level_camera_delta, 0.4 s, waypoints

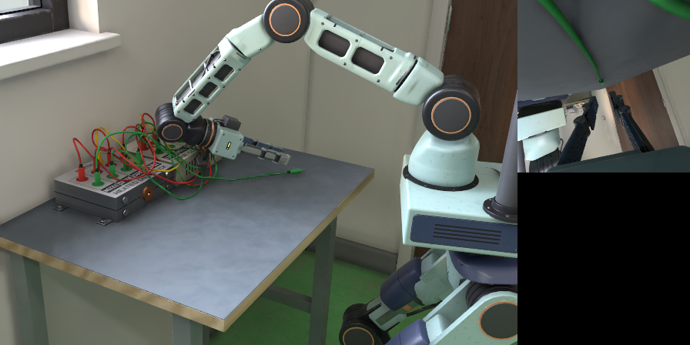R 66 583 1434, 87 38 33, -35 -1 94, 30. Base. Camera 640, 1 40 92, 100 -3 0

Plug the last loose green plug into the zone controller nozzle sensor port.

R503513502499498497500
